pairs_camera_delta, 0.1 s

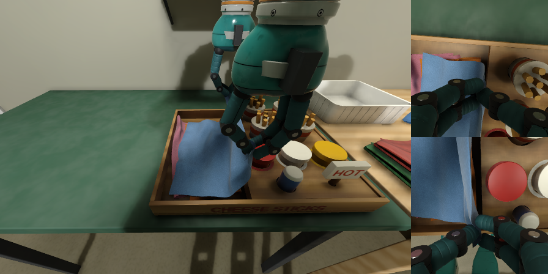R 73 14 219, 0 76 64, 100 -2 3, 0, tips 0 -9 143, 12 4 145, -12 5 144. L 59 -123 371, 0 76 65, 100 -3 3, 0, tips 0 5 142, 12 -4 144, -12 -7 145. Base. Head 0 40. Camera 273, 0 -76 -64

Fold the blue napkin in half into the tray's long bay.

R: position x=+4 y=+1 z=+1 rotation rx=+0.0 ry=-0.3 rz=-0.2 thumb thumb_x=+0 thumb_y=+11 thumb_z=-5 index index_x=+0 index_y=-9 index_z=-4 middle middle_x=+0 middle_y=-9 middle_z=-4 | L: position x=+1 y=+0 z=-1 rotation rx=-0.1 ry=-0.4 rz=-0.3 thumb thumb_x=+0 thumb_y=-10 thumb_z=-5 index index_x=+0 index_y=+5 index_z=-3 middle middle_x=+0 middle_y=+10 middle_z=-4 | base forward=+0 left=+0 turn_left=+0.0 | head pan=-0.1 tilt=+0.0
